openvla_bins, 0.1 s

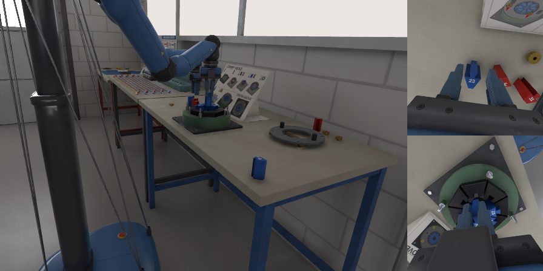R 27 -199 1239, -4 94 34, -100 -1 -10, 14. L -53 -276 1667, -4 94 34, 40 33 -86, 42. Base. Camera 402, 4 -94 -34

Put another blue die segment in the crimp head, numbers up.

127 130 128 128 130 129 20 128 128 128 128 128 128 115 128 128 128
